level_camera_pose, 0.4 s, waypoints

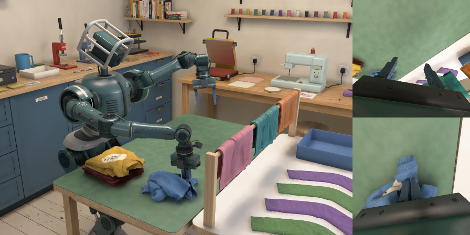R 46 730 1292, 8 100 -5, 86 -9 -50, 4. L 149 519 1686, 12 95 -29, 99 -14 -2, 70. Base. Camera 1534, 0 33 94, 100 0 0
R512683573508600495586491450004 L537630672512595471599486498070 B500500500

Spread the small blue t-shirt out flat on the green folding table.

R512672575511599494586488450000 L537630671
